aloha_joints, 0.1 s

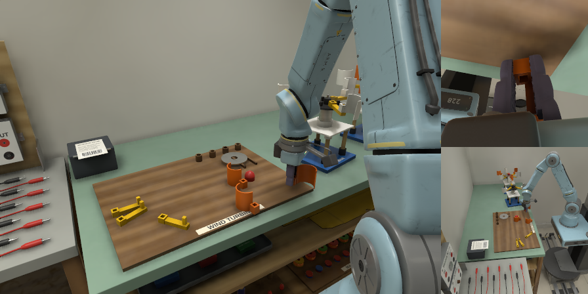R joints 31 27 10 128 -18 29 -48, 420 -149 40, 0 0 -100, 48 -88 0, 15. Torso joints 504. Base. Camera -38 291 417, 80 -43 -42, -48 -87 -3
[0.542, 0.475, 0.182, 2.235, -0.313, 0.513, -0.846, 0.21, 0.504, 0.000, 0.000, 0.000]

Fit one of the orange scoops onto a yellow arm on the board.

[0.478, 0.402, 0.205, 2.258, -0.305, 0.570, -0.813, 0.11, 0.504, 0.000, 0.000, 0.000]
